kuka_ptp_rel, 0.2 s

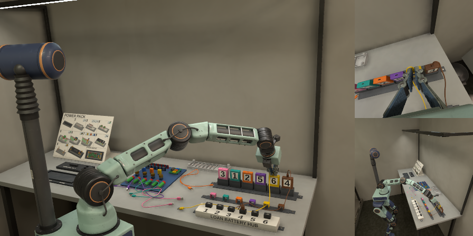R joints 14 70 -45 44 -99 -60 109, 799 -291 969, 62 14 -78, 22 -98 0, 8. Torso joints 359. Base. Camera -607 -933 1644, 74 63 -26, 64 -77 -6

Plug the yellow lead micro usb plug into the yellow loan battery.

PTP_REL {A1 0.22, A2 0.56, A3 0.18, A4 -0.27, A5 0.20, A6 0.25, A7 -0.23}
GRIP(0.0)
